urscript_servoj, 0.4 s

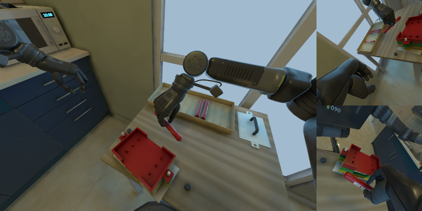R joints 110 36 -93 99 130 -72 -61, 420 -55 926, 1 -1 -100, -49 87 -1, 6, tips 15 32 124, 15 61 125, 7 45 63, -10 43 56, -22 42 51. L joints 95 53 -59 75 107 -91 -43, 553 303 991, -1 0 -100, -36 93 0, 18, tips 15 -30 125, 21 -63 126, 4 -63 125, -13 -63 122, -28 -65 109. Torso joints 187. Base. Head -3 35. Camera 161 -4 1272, 71 -5 -70, -6 -100 1
servoj([1.9165, 0.6269, -1.6181, 1.7306, 2.2744, -1.2651, -1.0619]) # right
rq_move(239) # right
set_thumb([0.015, 0.032, 0.124]) # right
set_index([0.015, 0.061, 0.125]) # right
set_middle([0.007, 0.045, 0.063]) # right
set_ring([-0.010, 0.043, 0.056]) # right
set_little([-0.022, 0.042, 0.051]) # right
servoj([1.6635, 0.9299, -1.0218, 1.3176, 1.8710, -1.5855, -0.7440]) # left
rq_move(208) # left
set_thumb([0.015, -0.030, 0.125]) # left
set_index([0.021, -0.063, 0.126]) # left
set_middle([0.004, -0.063, 0.125]) # left
set_ring([-0.013, -0.063, 0.122]) # left
set_little([-0.028, -0.065, 0.109]) # left
set_torso([0.187])
set_base([0.000, 0.000, 0.0000])
set_head([-0.0595, 0.6137])

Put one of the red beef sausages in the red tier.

servoj([1.9096, 0.4806, -1.5929, 1.7842, 2.3114, -1.2857, -1.1230]) # right
rq_move(255) # right
set_thumb([0.016, 0.045, 0.120]) # right
set_index([0.017, 0.049, 0.121]) # right
set_little([-0.021, 0.041, 0.052]) # right
rq_move(209) # left
set_ring([-0.013, -0.062, 0.122]) # left
set_head([-0.0583, 0.6118])
